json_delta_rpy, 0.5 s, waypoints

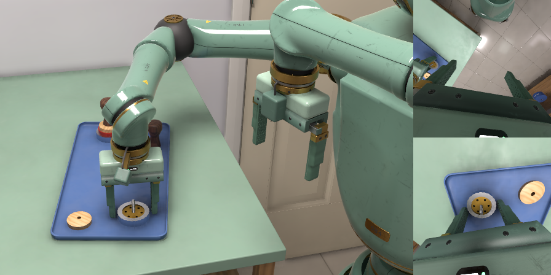R 543 -273 19, -1 0 -100, 89 -45 -1, 67. L 411 -28 229, 0 0 -100, 0 100 0, 110. Base. Camera 1018 554 775, -52 -67 -53, -80 60 3

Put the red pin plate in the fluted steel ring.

{"right": {"position": {"x": -7.2, "y": -15.0, "z": 79.4}, "rotation": {"roll": -5.3, "pitch": 2.5, "yaw": -1.4}}, "left": {"position": {"x": -0.1, "y": 0.0, "z": 0.0}}}
